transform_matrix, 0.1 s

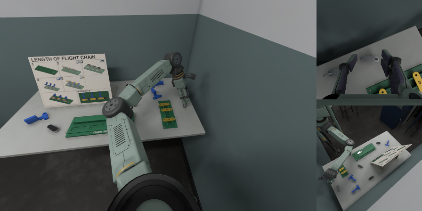R 759 -226 65, -16 -41 -90, -93 36 0, 65. Base. Camera 237 -7 530, 70 -6 -71, -8 -100 0
matrix: -0.319 -0.935 -0.156 0.759 -0.841 0.356 -0.407 -0.226 0.436 0.001 -0.900 0.065; gripper: 0.065
base: 0.000 0.000 0.000

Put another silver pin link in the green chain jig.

matrix: -0.318 -0.935 -0.155 0.757 -0.842 0.353 -0.407 -0.225 0.435 0.001 -0.900 0.048
